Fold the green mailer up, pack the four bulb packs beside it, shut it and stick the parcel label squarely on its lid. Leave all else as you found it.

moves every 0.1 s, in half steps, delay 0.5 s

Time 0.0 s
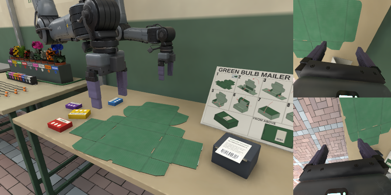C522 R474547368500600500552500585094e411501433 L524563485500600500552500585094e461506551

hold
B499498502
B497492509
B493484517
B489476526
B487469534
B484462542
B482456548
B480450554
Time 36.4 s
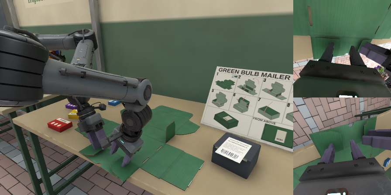C522 R472608381465590526428456554050e451512313 L453608395534591475573458446050e425513480

R507484495496500495500 L491480505502500506500
R516462487492500490500 L482458514506500510500
R532456477486500482500 L470454522514500518500e498458494
R543464468482498475500 L458464531520500524500e498458488
R551480461482500475500 L448480537521500526500e498474490
R556494463482500477500 L446496544518500523500e497476497
R563502486485500482500 L467502558514500518500e495476515
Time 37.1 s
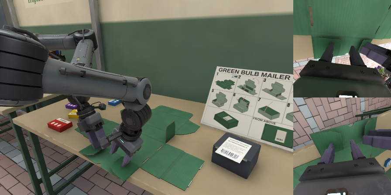C522 R472607380467591525427459555050e451511313 L452607396532592476573460445050e425513480

R574502514490500487500 L489502577510500515500e494486539
R591502529495500491500 L503502595505500509500e489488571
R601502527 L497504604
R605504500 L467504603
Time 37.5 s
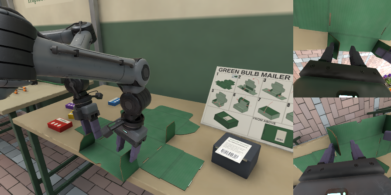C522 R481600374482597513422478559050e449505312 L444599402517598488578479441050e425505479

R606508470 L438506595
R592510460 L435508577
R580510463 L444510565
R569516469 L453516557
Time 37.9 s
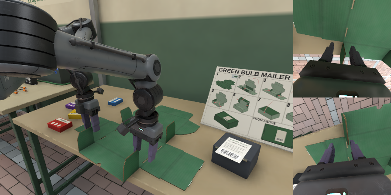C522 R498600374492600505420491560050e455504322 L440599418506600495580492440050e423501488

R550538480 L468538540
R528556489 L482556524
R510552492 L490550508
R502536495 L496536500
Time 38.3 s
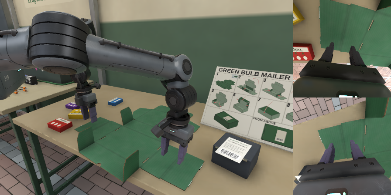C522 R520601371492600505420491560050e461507339 L429600439507600495580492440050e417501509

R503524497 L502524499
R502516499 L503514501
L500506500
R500512500 L500506500
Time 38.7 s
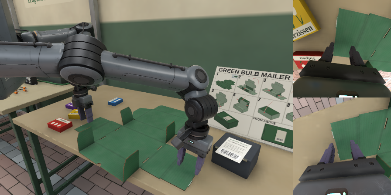C522 R532609366492600505420491560050e463519356 L422608448506600495580492440050e413506517

L500506500500500500500
hold
R496514501 L502504499
R486514508 L509504501499502498500
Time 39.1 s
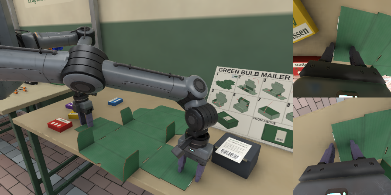C522 R532613365493600505420491560049e463523358 L421614448506600495580492440050e414510517

R475512514501502502500 L515504501499504498500
R469512519 L523504498
R469510519 L521504494
R472510517 L519502493
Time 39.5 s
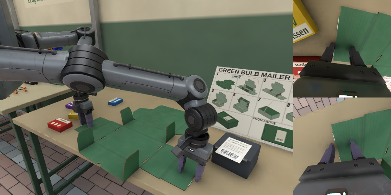C522 R532613365493600505421492560049e463523358 L421614448506600496580493440050e414510516

R476508520
R478506519 L518500491
R478504519505498509506 L518498491
R478500519 L516494492
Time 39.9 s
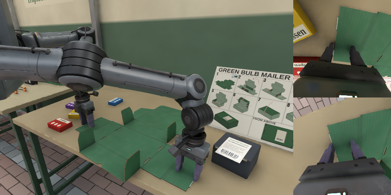C522 R530614366495600504421494561053e463520351 L423614448504600496579495439052e414510516

R479494519 L517486489
R481484518 L520476486
R479474519 L522466485
R475468523 L527460481495496493507
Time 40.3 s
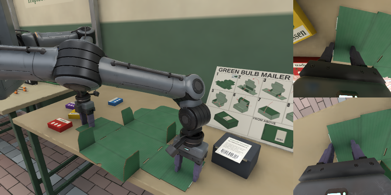C522 R530614366496600503421495562054e463519349 L423614448503600497579496438052e415510515

R470466527 L532458477
R465468531 L537460473
R457472534 L543464468
R451478538 L549470462
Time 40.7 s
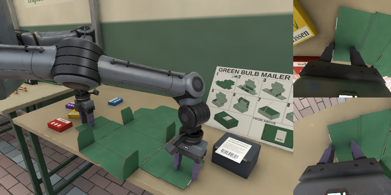C522 R529611366496600503422495562053e463518349 L423612449503600498578496438053e414509515

R454486537 L545478466493498488500
R488502509 L509496495
R524520480 L468518528
R540534470504498505510 L451534538
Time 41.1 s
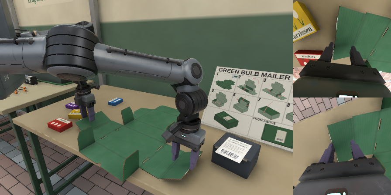C522 R527602368496600502422496562052e462511344 L425603447501600498579498438053e414503514

R539540472 L458542531
R523550482 L481552516e498532511
R508554493 L493554505e506532498
R497538499499500498497 L501538497e507522495
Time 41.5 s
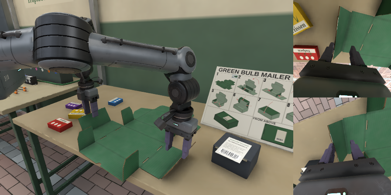C522 R523597372495600504422493562050e461508340 L430596443504600497579495438051e415499512

R495516504 L505518496
R499504503
hold
L500500500
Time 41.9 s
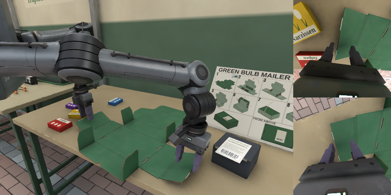C522 R530606367492600506421490561054e463517353 L423605450506600495579492439050e412505519

hold
hold
hold
hold
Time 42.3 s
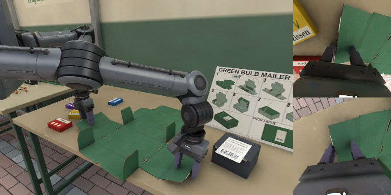C522 R529611367493600505421491561051e463520352 L423611449506600495579492439050e413509518

hold
hold
R499502498
R499502496 L502500499
hold
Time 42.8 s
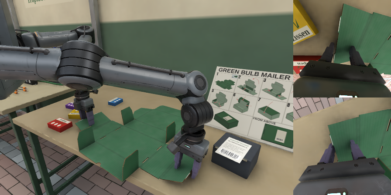C522 R529611367493600505421491561051e463520352 L423611449506600495579492439050e413509518

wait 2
R489502504500502500500 L512500498500502500500
R478498511500504500500 L523496493500504500500
R475478514 L525478488
R470458522 L531458480
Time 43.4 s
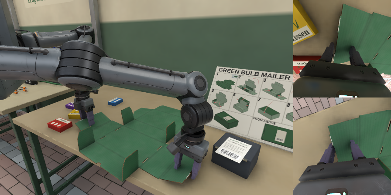C522 R529611366493600505421491561051e463520352 L423611449506600495579492439050e413509517

R459442533e490454463 L540442471
R449430541e489442459 L548430464
R441426547501500502500e486438463 L555424455
R436430551e485442472 L563428448
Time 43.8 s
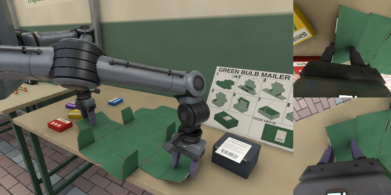C522 R527610367494600505422492562052e463518347 L425610448505600496578493437051e414508517

R430440553504500505500e486450482 L566440444497500497500
R427450556508500510500e487456490 L570450443493500492500
R424468559511500517500e492472495 L574466441488500485500
R421482563517500521500e495490493 L578480440483500479500
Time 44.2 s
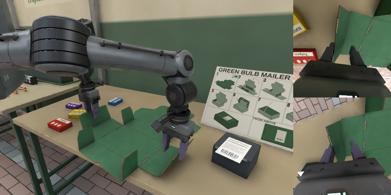C522 R518596374494600505422492562051e461508338 L434596442506600495578493438050e415501512

R426498559521500526500e500514489 L573498444482500475500
R436508551522500528500 L562508450479500474500
R454514535517498521500 L544512464482500477500
R473512519510500513500 L523512482490498487500
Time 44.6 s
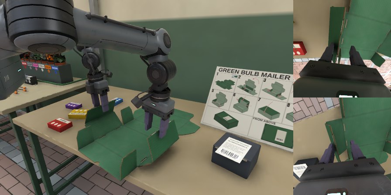C522 R503584386489599509423486562051e457496332 L450583429510599492577487438050e418494502

R512500491497500497500 L487500511504498505500
R546490463484500481500 L454488537516500519500e493468498
R572490442478500472500 L428490558521500526500e490466506
R585502433478500472500 L416500567522500528500e489476515
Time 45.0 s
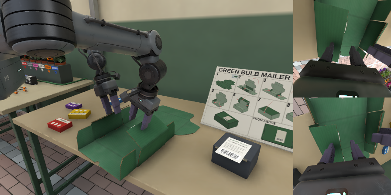C522 R488583398472593522427464558051e457498331 L465583417527594478573465441050e420497498

R582520434483500479500 L429512555516500519500e491490521
R573532435489500487500 L448520542509500512500e493502520
R565536423493500492500 L452524538505500509500
R550532412 L451524538505500509500
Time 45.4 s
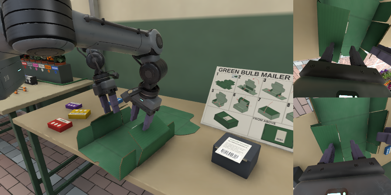C522 R493582394478596517425472560051e457497331 L460581421521596483575473440050e419496499

R501516403 L447524540504500505500
R452502403499498498500 L446516538
R422496421502492495500 L456486524e480478527
R411494449505482490500 L470456505e479442502
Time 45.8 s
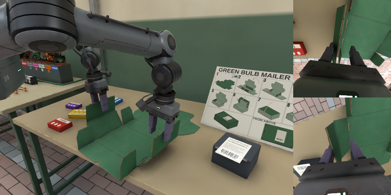C522 R510587379491599506422489562051e458496334 L446584433509599493578489438050e417493503

R416496483508466482500 L488448479502500499500e491440476
R421500511512454476500 L495458455504500499497
R420500525515448473500 L497478437505500496500
R419500529517446472500 L500496429506500493500
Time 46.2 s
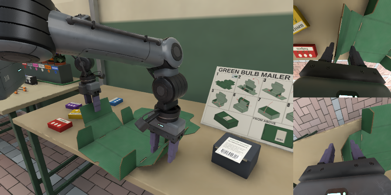C522 R507590359494600506421491561051e453498321 L434588441506600495578492438050e414495511

R422500530515446473500 L500508427508500493500e518474403
R426500531515448473500 L502514428508498493500e511472397
R429504538517448472500 L503526437508498493500e514498404
R434510545517446472500 L504540443506500493500e516520414
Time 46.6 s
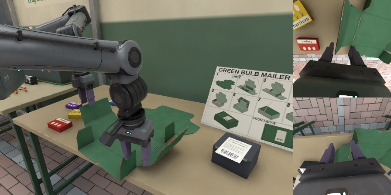C522 R489589357507599513407501537051e437501298 L432578435507600497578492438050e412485507

R439514552514446471500 L506550450506500493500e513524422
R442516555514448471500 L507556458506500493500e512534431
R444516556515448473500e463516487 L509558473505500496500e515550456
R444516556515446473500e475504490 L509558486
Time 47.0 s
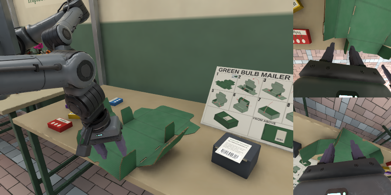C522 R472589363519593530402521498051e420511283 L432580419513599503578492438047e417480486

R448516554515450473500 L509550496
R453512550514454475500 L507542502
R461512539512464480500 L506534504
R474508527509474486500 L505524502
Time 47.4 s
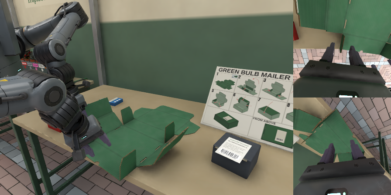C522 R458592375523584549417544464051e408519277 L433592409517598508578492438047e420486468

R486504514503486492500 L503512501
R495502504
hold
L500500500
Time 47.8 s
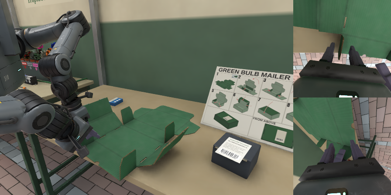C522 R447595386518574565445562444051e404520276 L435603408517598509578492438047e422495464

L500500500500500500497
L494500507500502500500
L487500511500504500500
L490500508
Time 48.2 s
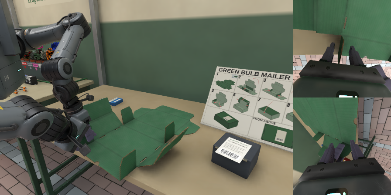C522 R444596389516572568453566441051e405520277 L435605408517598508578492438047e423497464

L497500503500500500460
L500500500500500500460
L500500500500500500470
R500500500
hold
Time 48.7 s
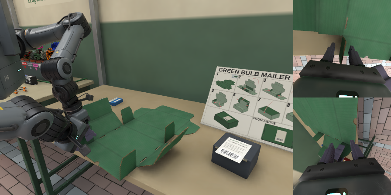C522 R444596389516572568453566441051e405520277 L434605409517598508577492436044e423497465

hold
hold
R496500501 L501498502493500505500
R491502505501502502500e494512500 L504496505489500511500
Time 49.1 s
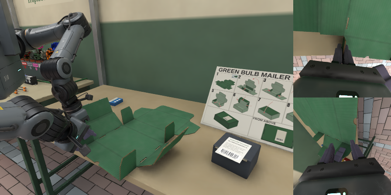C522 R444596389516572568453566441051e405520277 L433605410517598508577492436007e423497466

R489502511e491520499 L505496507485500517500
L508492510473500525500
L512490515462500534500
L515492518458500540500
R499502503 L516494519455500543500
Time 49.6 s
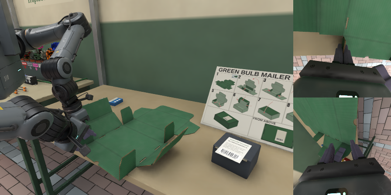C522 R444596389516572568453566441051e405520277 L434605410516599506577491436006e423497468

R499508509 L515498518454500541500e483550577
R501518519499502498500 L515500516461500537500e489546554
R508532531 L511504513471500526500
R509542539e593478546 L507504506482500515500
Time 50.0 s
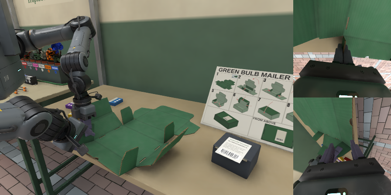C522 R443596390516572568452566442051e405523276 L435603412498599487578493437006e423500486

R507538540e578496545 L503504503492500507500
R506530532502500499460e552510534
R504516516500500500460
R501504504500500500460
